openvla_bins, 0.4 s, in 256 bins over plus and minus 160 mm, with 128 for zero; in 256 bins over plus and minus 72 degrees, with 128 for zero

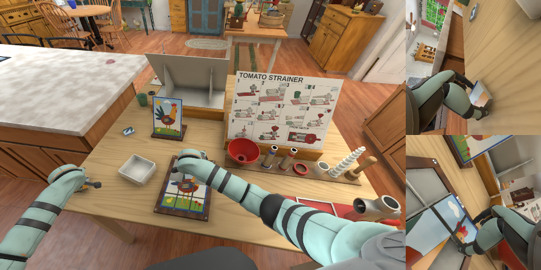R 8 136 724, 27 68 69, 17 -73 66, 33, tips 11 8 104, 13 67 105, 5 38 52. L -497 200 671, -34 74 58, 37 67 -64, 31, tips 13 -9 104, 13 -69 105, 5 -37 56. Base. Camera 644, 1 -69 -72

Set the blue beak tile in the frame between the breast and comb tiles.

128 127 128 128 128 128 127 127 119 128 128 139 128 128 128 129 128 128 128 128 128 128 52 128 128 128 128 128 128 128 128 126 128 128 128
